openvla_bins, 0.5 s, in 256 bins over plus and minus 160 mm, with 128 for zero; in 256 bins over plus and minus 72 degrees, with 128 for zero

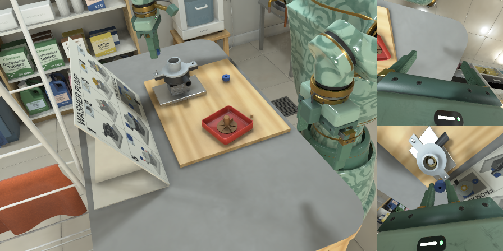R -103 -227 1008, 14 74 66, -15 67 -73, 26. L 262 35 661, 11 75 66, 31 60 -74, 110. Base. Camera 658, -11 -75 -66

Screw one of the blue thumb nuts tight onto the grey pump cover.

116 150 136 127 124 125 1 128 128 128 128 128 128 255 128 128 128
